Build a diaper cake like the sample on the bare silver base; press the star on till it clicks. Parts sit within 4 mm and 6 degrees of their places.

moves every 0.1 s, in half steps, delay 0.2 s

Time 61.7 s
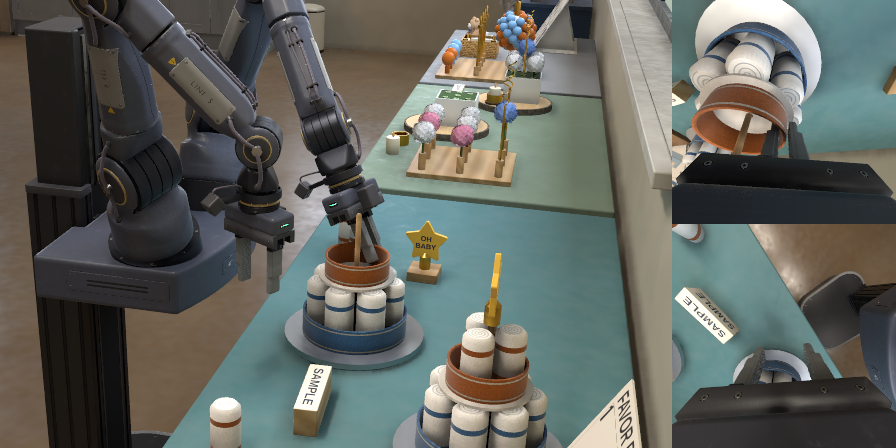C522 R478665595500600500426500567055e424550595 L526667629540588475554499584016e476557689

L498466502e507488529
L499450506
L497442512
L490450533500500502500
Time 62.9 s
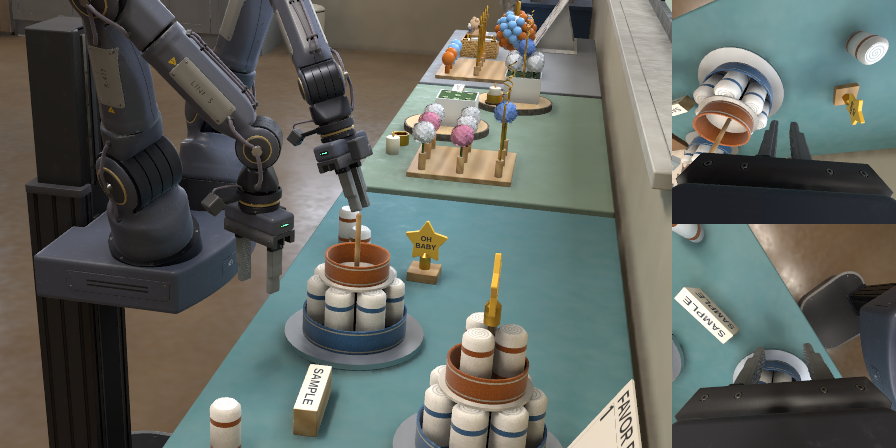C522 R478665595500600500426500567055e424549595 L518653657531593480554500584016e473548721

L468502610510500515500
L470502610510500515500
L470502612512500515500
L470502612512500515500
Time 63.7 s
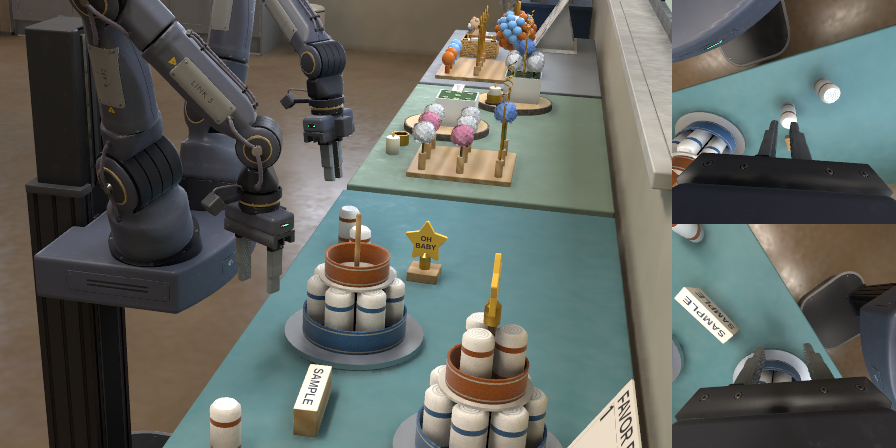C522 R478665595500600500426500567055e424549595 L506654702510599493555500584016e457548750

L473498602509500511500
L477498585
L483498566504500502500
L491498543
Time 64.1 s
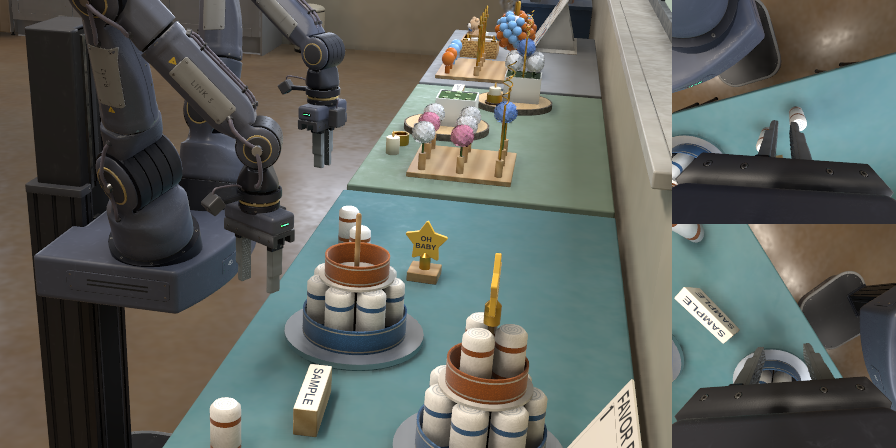C522 R478665595500600500426500567055e424549595 L500655724501600498554501584016e445550757

L495498525
hold
hold
hold
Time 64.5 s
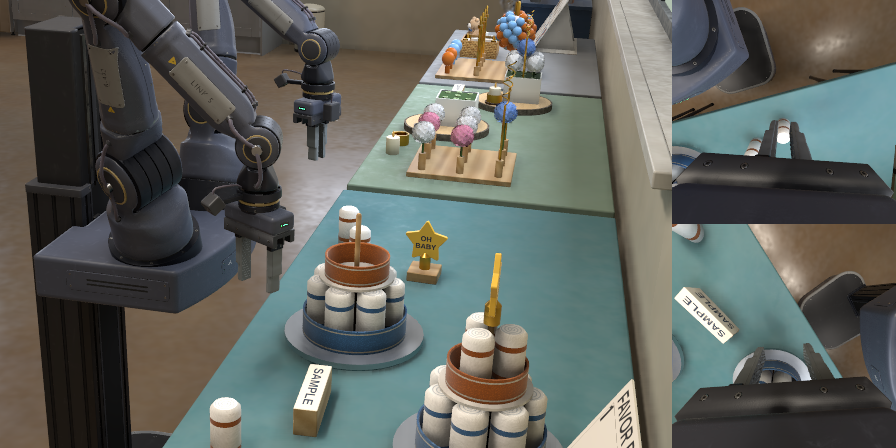C522 R478665595500600500426500567055e424549595 L497654734501600500555500584016e438551760

hold
hold
L502500500
hold
hold
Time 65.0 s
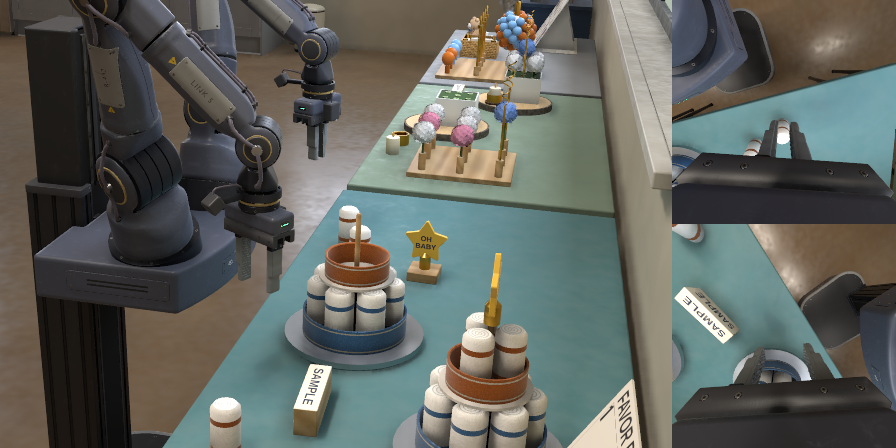C522 R478665595500600500426500567055e424549595 L498655734501600500554499584016e438551760

hold
R504500516500500500515
R512498533
R524494556500502500500
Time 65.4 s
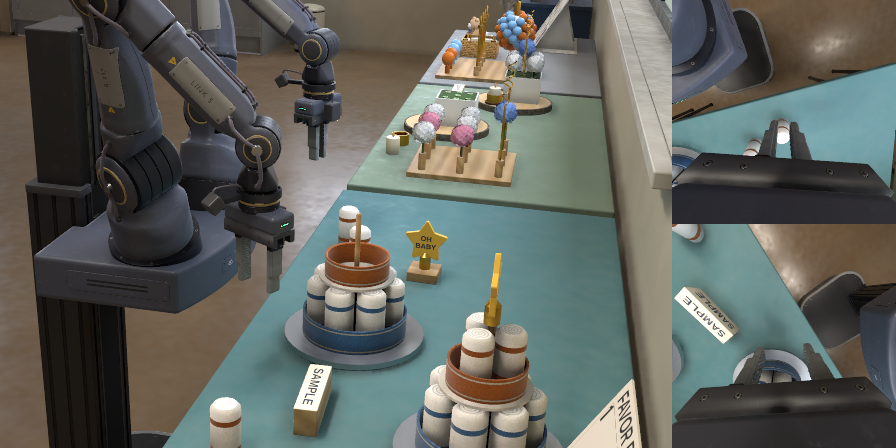C522 R478665596500600500426500567055e424550595 L498655734501600500554499584016e439551759

R532490573500506500500
R537482586500510500500
R540476594500514500500
R543472600500516500500
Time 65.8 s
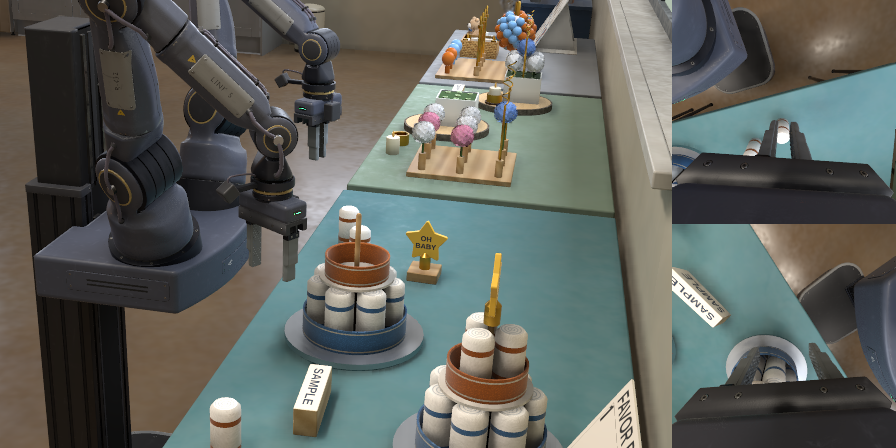C522 R483663607500600500428500569070e428550593 L498655734501600500554499584016e439551759

R541474600500518500500
R541480598502518500500e573514502
R543484598502518500500e581518509
R543492598502518500500
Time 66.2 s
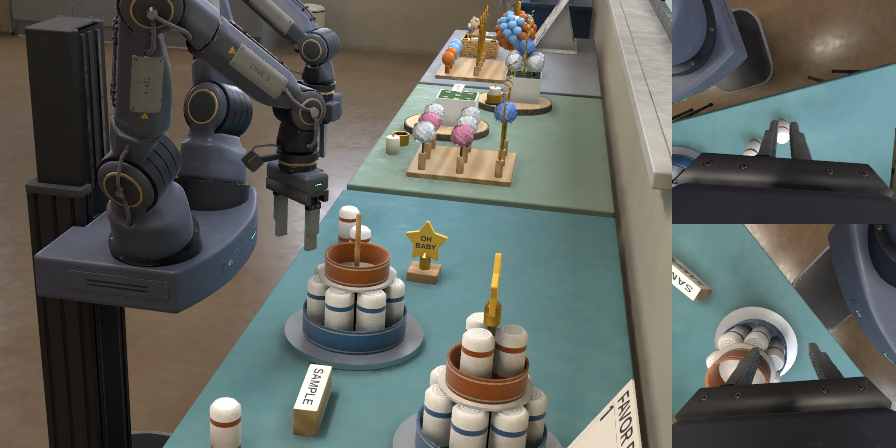C522 R492658628499600499437500577070e440552593 L498655734501600500554499584016e439551759

R543498600500518500500
R543508602500518500500
R543516600500518498500
R541526598502518498500
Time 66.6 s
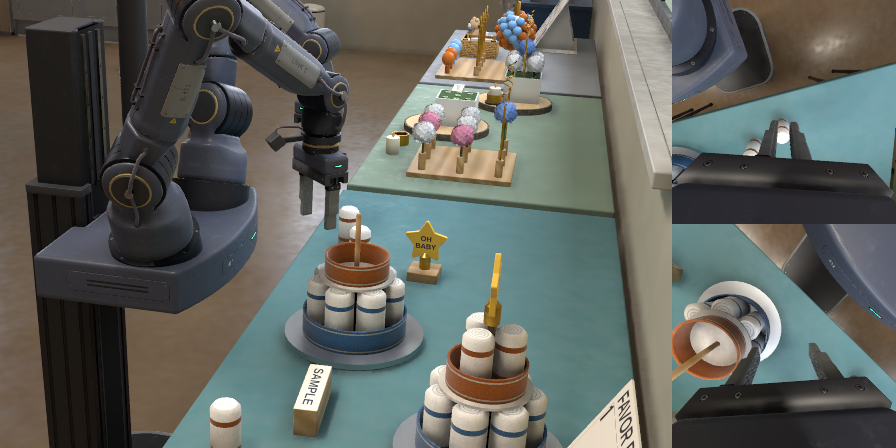C522 R501657649499600499447500585070e457555597 L498655734501600500554499584016e438552760

R538534594502518498500
R538540592502518500500
R538544590500518500500
R538544588500516498500e561546576
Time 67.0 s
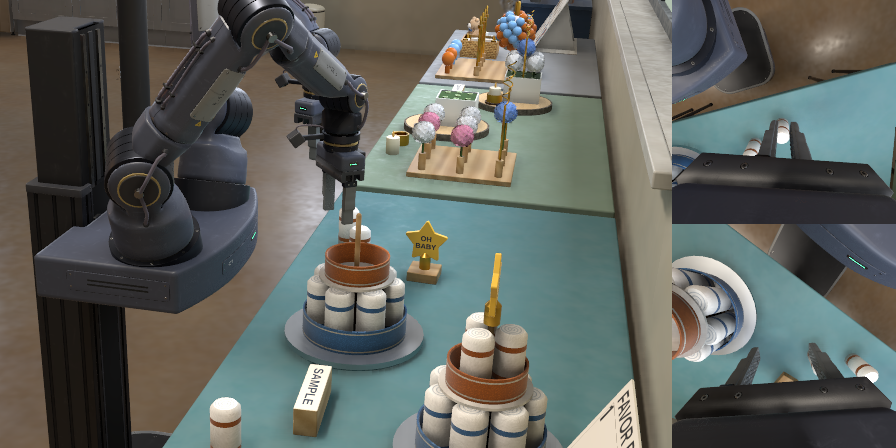C522 R510663669499600499458500591070e475561611 L498655734501600500554499584016e438552760

R535538583502512498500
R530528571502508498500
R524516556
R516508538
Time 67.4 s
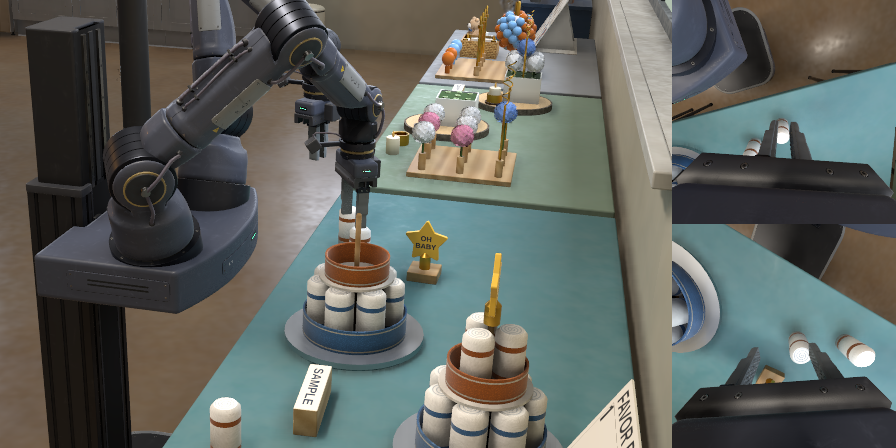C522 R518672687499600499468500595070e487570627 L498655734501600500554499584016e438552760

R508502519
hold
hold
hold
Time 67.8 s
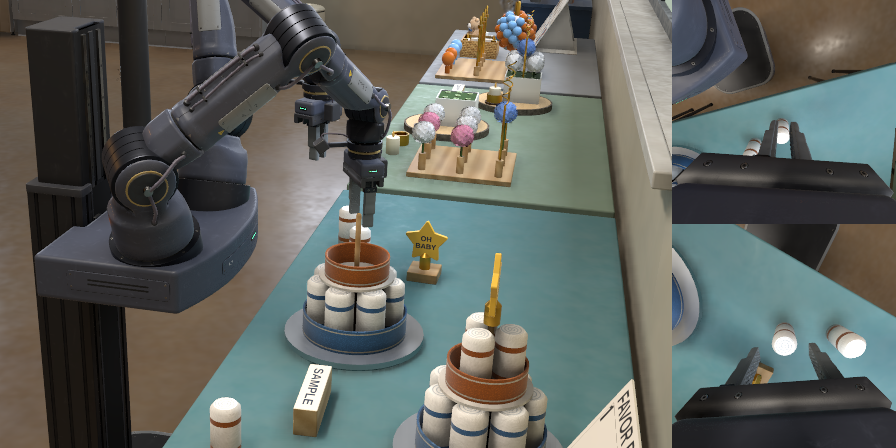C522 R521674695500600499469501595070e491575635 L498655734501600500554500584016e438552760

L498498498
hold
R498498496
hold
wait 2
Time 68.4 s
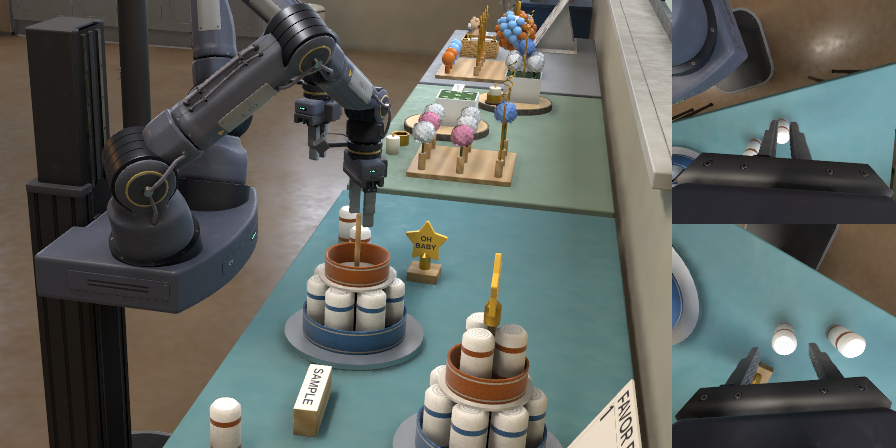C522 R521673695500600500469500595070e491574635 L498655734501600500554500584016e438552760

R500514498 L498498498500500500540
R500530498502500500500 L498498498500500500540
R498546498 L498500498500500500540
R498550498500500500465 L498500498500500500540
R498540500 L496498498500500500540
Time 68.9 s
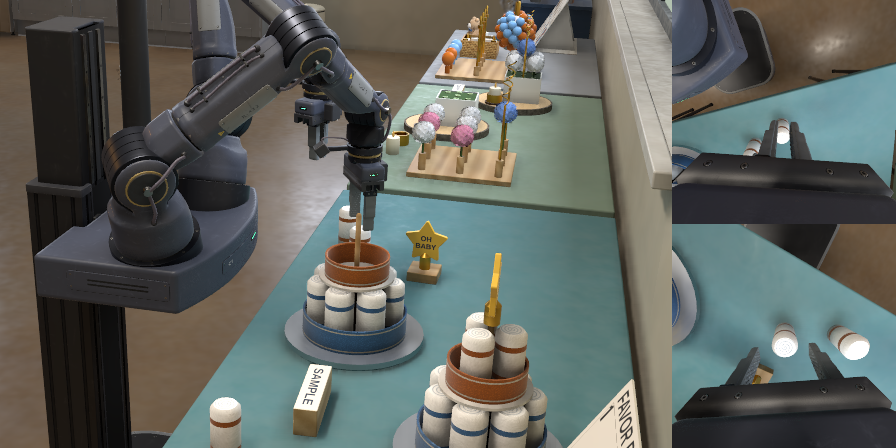C522 R521676694500600500469500595070e492576635 L498655734500600500554500584016e438552760

R498524500 L498498498500500500540
R498510498 L498498498500500500528
hold
hold
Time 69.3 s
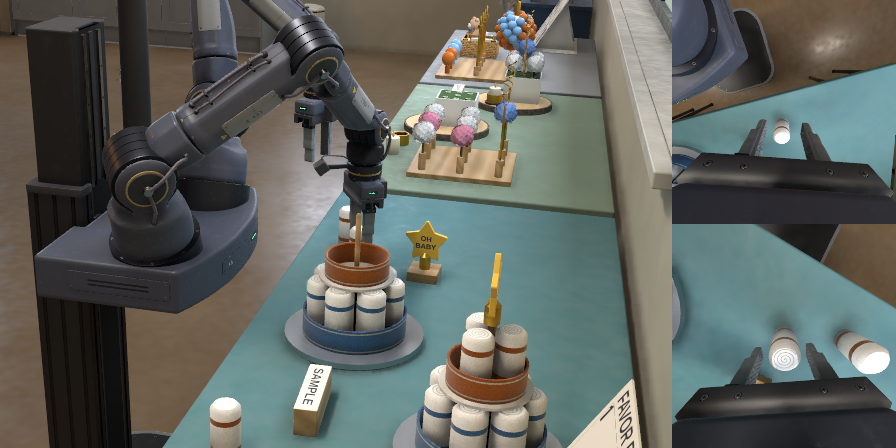C522 R521685695500600500469500595047e494580638 L498655734500600500554500584057e439551759

hold
R498494498
R498486498 L498500498
R500472498 L504504496
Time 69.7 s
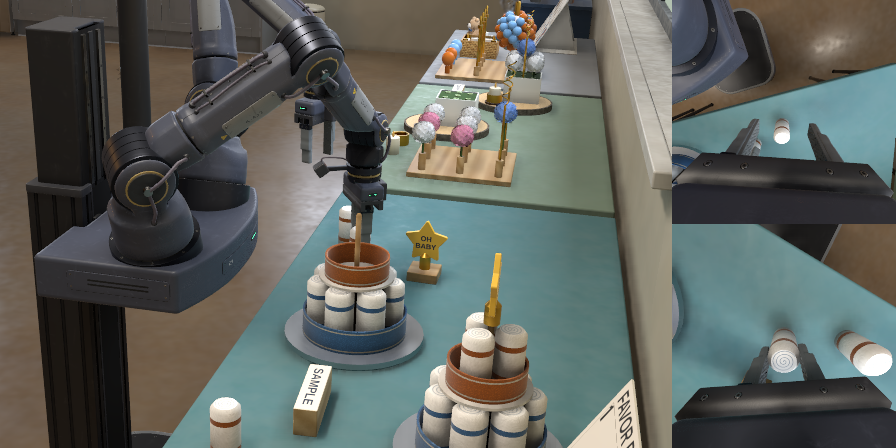C522 R521685694500600500469500595040e494580638 L498655734500600500554500584069e439552759

R503460492 L509510491
R515446472502504500500 L517518486500496500500
R525438451500506500500 L522524484500492500500
R533436434500508500500 L528532479500488500500
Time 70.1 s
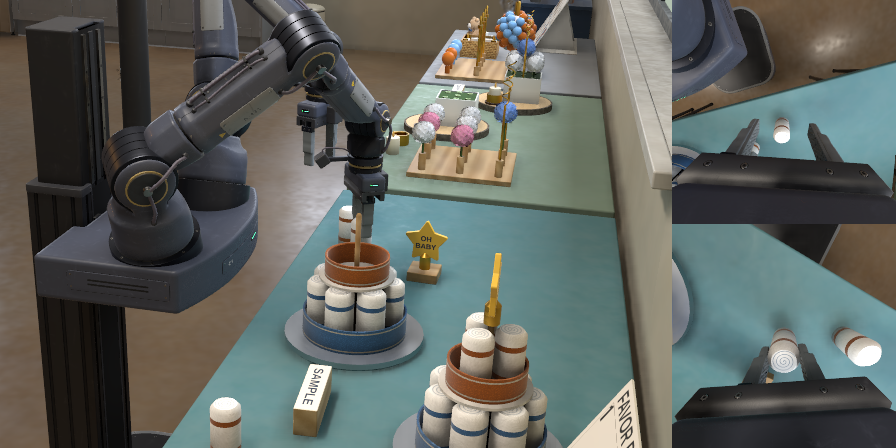C522 R522679693500600500469500595040e493577636 L500656733500600500554500584069e441551758

R534436426500512500500e481478438 L533538474500486500500
R533440418500514500500 L537542472500486500500
R529440412500514500500 L539542474500486500500
R521442413500514500500 L534536476500486500500
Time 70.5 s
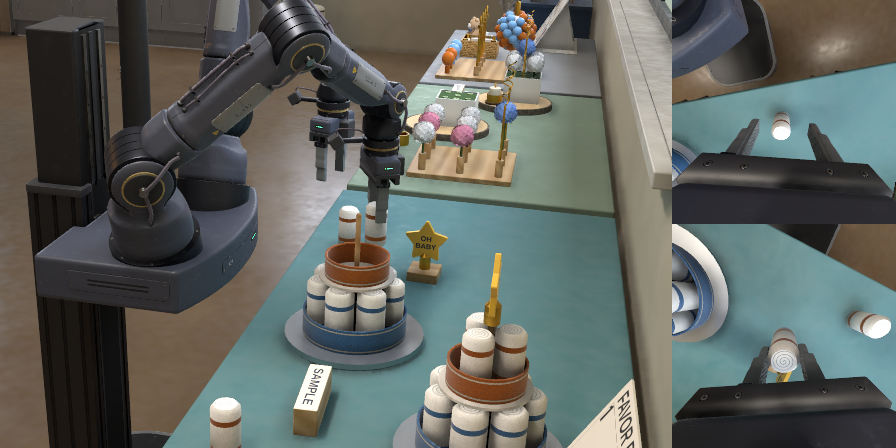C522 R529666680500600500476500597040e489572625 L506664728500600500547500588069e455549752

R515440412500514500500 L528530481500488498500
R508440411498514500500 L519522486
R502440409498514500500 L513514491
R496440410500514500500 L509508493500498500500
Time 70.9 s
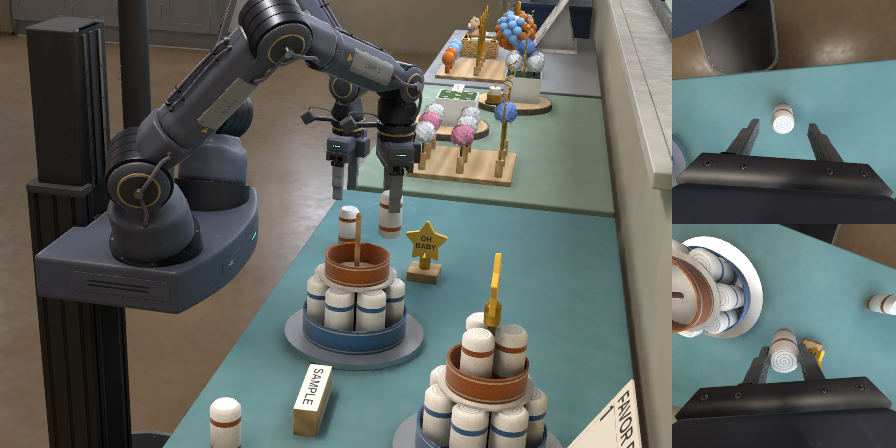C522 R534654661500600501486499599040e482566612 L514671724499600500538500592069e470549744

R492440408500514500500 L505506493
R484440409500516500500
R478442412498514500500
R471444415498512500500
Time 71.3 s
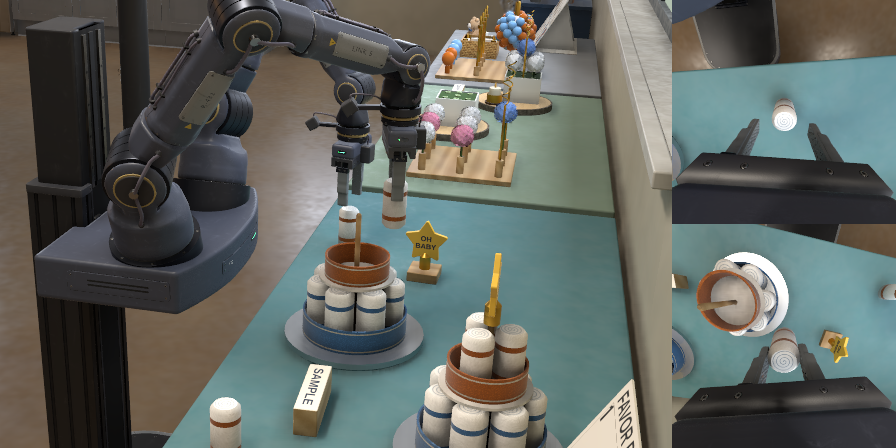C522 R533640640500600501498499600040e468559601 L516673723499600500537500593069e475550742

R467450415500512500500
R466464425500510500500
R469480439
R480496462
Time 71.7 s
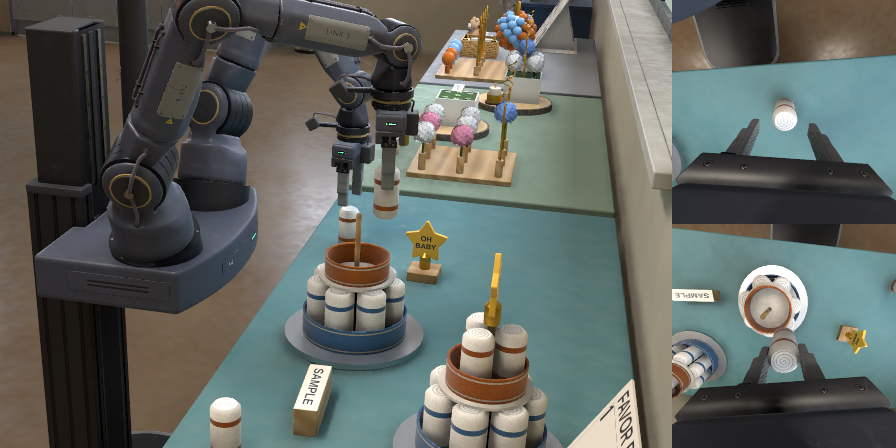C522 R528631625500600501506499600040e458556597 L516673723499600500538500593069e475550742

R488508481
R493510493
R496506496
hold
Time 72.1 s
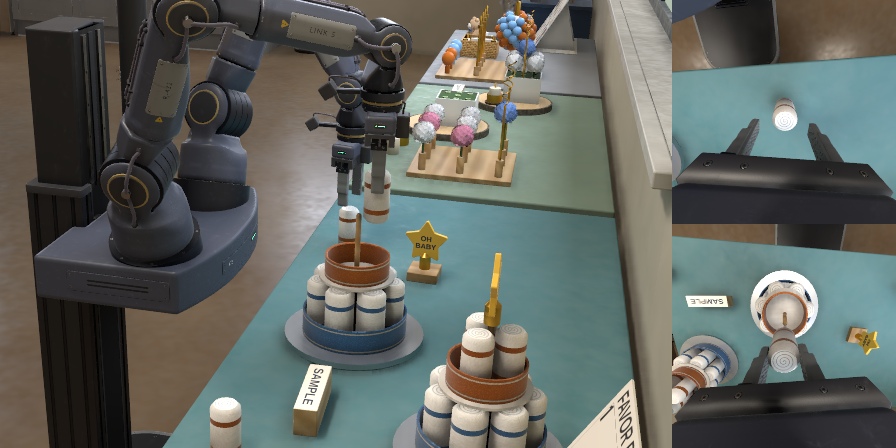C522 R524631617500600500507500600040e451554594 L516673723499600500538500593069e475550742

R498502500
hold
hold
hold
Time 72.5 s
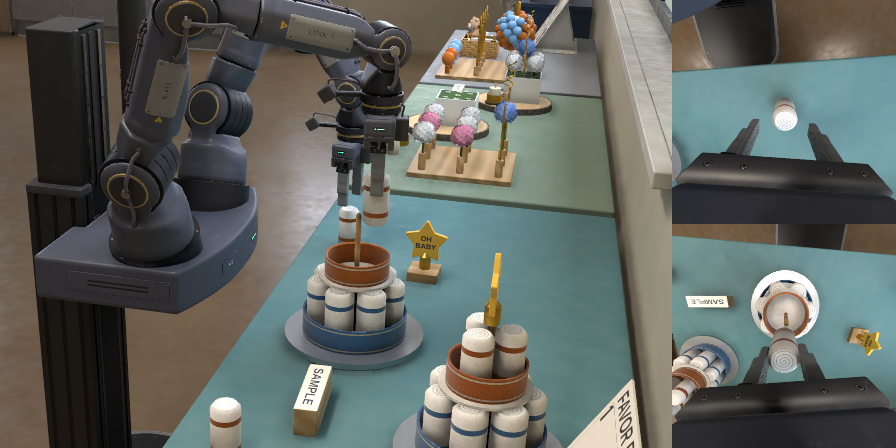C522 R524631617500600500507500600040e451554594 L516673723499600500538500593069e475550742

hold
R498498502
R498498504 L496498500
hold
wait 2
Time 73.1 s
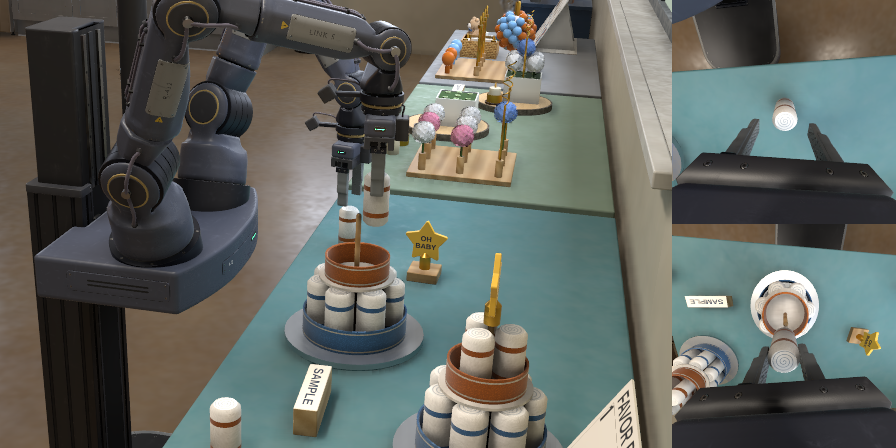C522 R524631618500600500507500600040e451554594 L515673723499600500538500593069e475550742

R496514500 L498514502
R496530502e511508491 L498530502500500498500
R498552500 L498546502
R498566500 L498550500500500500465
R498572500 L498540500
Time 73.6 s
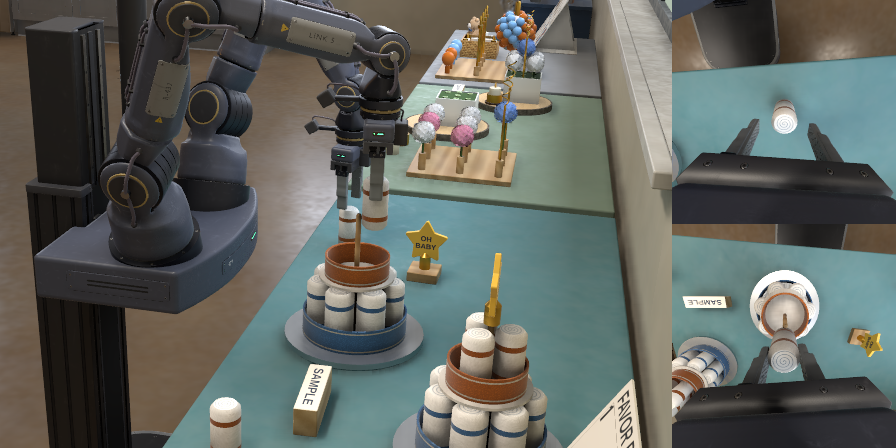C522 R524634618500600500507500600040e452555594 L515676723500600500538500593069e478551741

R498572500 L498524502
R498558498 L498510500
R496542500
R498522500
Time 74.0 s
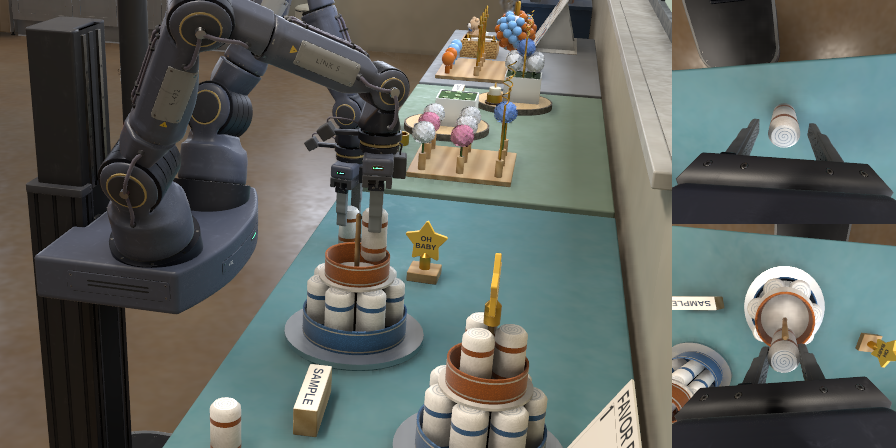C522 R524649618500600500507500600040e457557592 L515685723500600500537500593067e487554737

R498512500500500500510
R498502500500500500509 L498492500
R498500500 L498484500
L499470494
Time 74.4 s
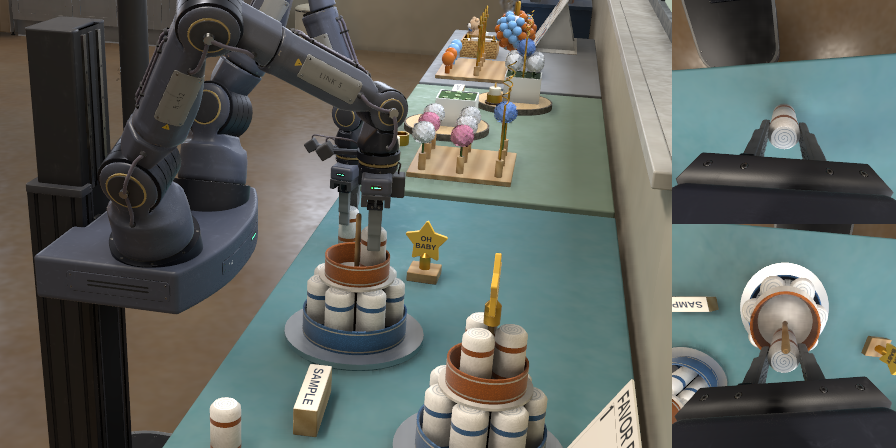C522 R524655618500600500507500600040e460559592 L515685723500600500538500593040e487555737

R498498500 L498456486500502498500
R498492500 L498444460500504498500
R498484500 L497440432500506500500
R498470500 L498442410500508502500
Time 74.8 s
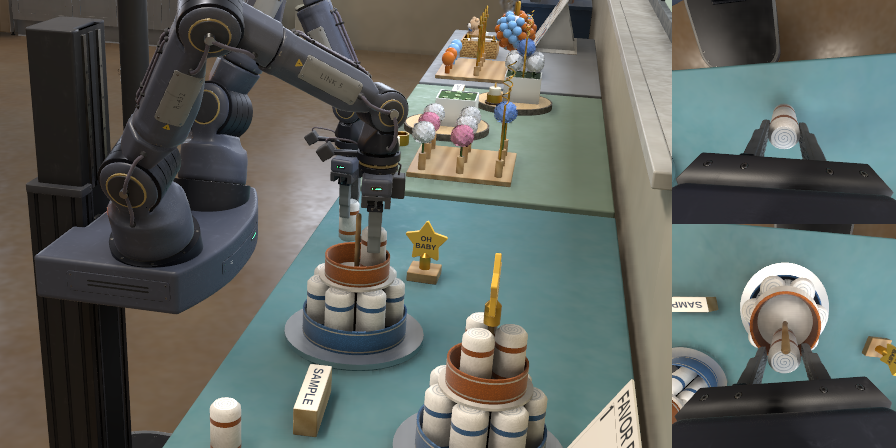C522 R524655618500600500507500600049e460559592 L515678721501600500538500592040e479551739

R498456498 L499448400500510500500
R495438494 L499450394500514500500
R488432483500500500521 L497450396498514500500
R476446464 L497450394498514500500
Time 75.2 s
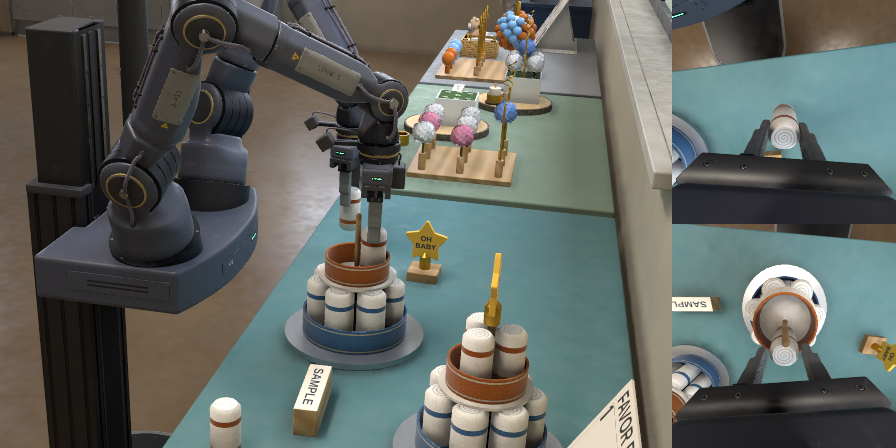C522 R524650618500600500507500600049e458558592 L516668705500600500543499590040e475549736

R464472442500498500500 L497454398500514500500
R451496423500496500500 L499454396500514500500
R446514411500494500500 L497452396498514500500e506502447
R442526410500494500500 L497452396498514500500
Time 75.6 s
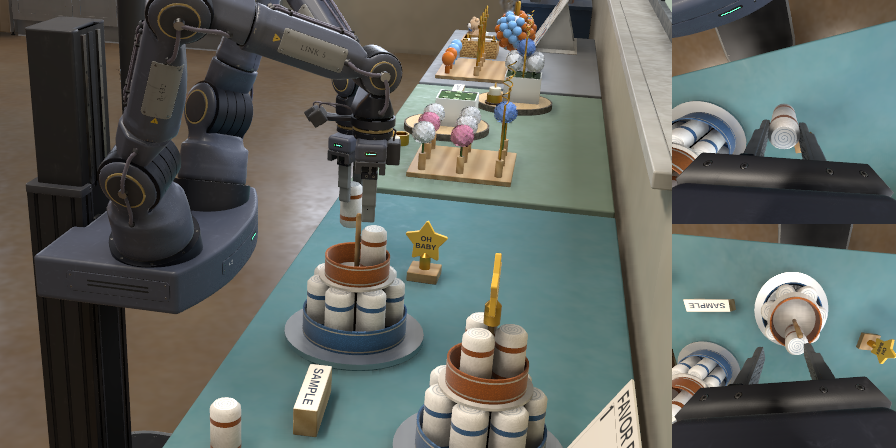C522 R520639611500600500506500600063e448554592 L515658683500600500552499585040e476549728

R444530409500494500500 L497452398500514500500
R444534408498494500500 L499452396500514500500
R444534408498492500500 L499452396498514500500
R444532411500492500500 L499452398498512500500
